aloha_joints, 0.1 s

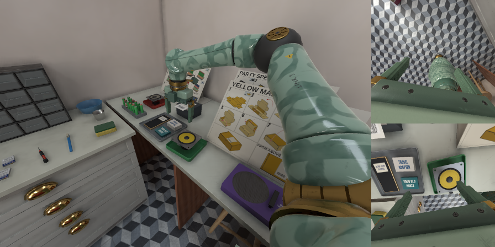R joints -34 134 36 79 149 -90 125, 575 -397 965, 1 0 -100, -99 -15 -1, 110. L joints 64 137 -56 135 139 -87 64, 237 479 958, 1 0 -100, 57 -82 1, 110. Torso joints 213. Base. Head -44 34. Camera 185 -62 1264, 60 -58 -56, -69 -72 0
[1.117, 2.383, -0.972, 2.365, 2.418, -1.514, 1.119, 1.00, -0.601, 2.347, 0.629, 1.385, 2.595, -1.578, 2.175, 1.00, 0.213, 0.000, 0.000, 0.000, -0.766, 0.593]

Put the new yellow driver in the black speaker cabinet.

[1.113, 2.381, -0.967, 2.365, 2.419, -1.514, 1.122, 1.00, -0.605, 2.348, 0.630, 1.379, 2.597, -1.579, 2.172, 1.00, 0.213, -0.035, -0.001, 0.000, -0.766, 0.593]
